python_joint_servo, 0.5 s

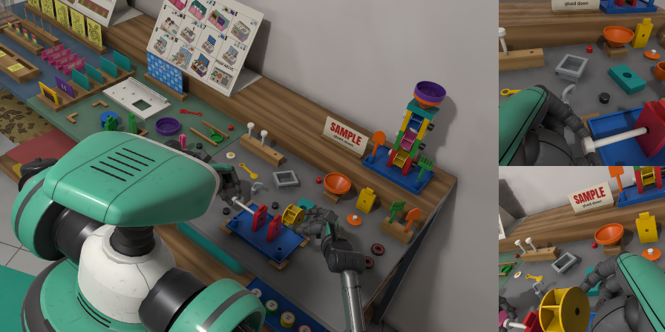R joints 38 58 -30 119 76 -38 60, 529 -93 138, -1 86 -51, 100 0 -2, 35, tips 15 12 124, 15 80 126, 6 44 67, -10 41 60, -21 40 55. L joints 36 56 -32 118 59 -49 55, 530 123 57, 0 -63 -77, -100 1 0, 9, tips 16 -29 124, 16 -61 126, 6 -45 62, -10 -43 56, -22 -42 51. Torso joints 173. Base. Camera -262 -451 1079, 61 41 -67, 63 -77 10
right.servo_j([0.662, 1.019, -0.521, 2.085, 1.319, -0.668, 1.040])
right.gripper.move(0.035)
right.move_thumb(0.015, 0.012, 0.124)
right.move_index(0.015, 0.080, 0.126)
right.move_middle(0.006, 0.044, 0.067)
right.move_ring(-0.010, 0.041, 0.060)
right.move_little(-0.021, 0.040, 0.055)
left.servo_j([0.626, 0.975, -0.554, 2.060, 1.036, -0.853, 0.960])
left.gripper.move(0.009)
left.move_thumb(0.016, -0.029, 0.124)
left.move_index(0.016, -0.061, 0.126)
left.move_middle(0.006, -0.045, 0.062)
left.move_ring(-0.010, -0.043, 0.056)
left.move_little(-0.022, -0.042, 0.051)
torso.move(0.173)
base.move(0.000, 0.000, 0.000)

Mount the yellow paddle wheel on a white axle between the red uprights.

right.gripper.move(0.019)
right.move_thumb(0.016, 0.018, 0.124)
right.move_index(0.016, 0.074, 0.126)
left.servo_j([0.637, 0.950, -0.567, 2.065, 1.003, -0.870, 0.982])
left.gripper.move(0.000)
left.move_thumb(0.017, -0.040, 0.121)
left.move_index(0.017, -0.051, 0.123)
left.move_middle(0.006, -0.045, 0.063)
left.move_ring(-0.011, -0.043, 0.056)
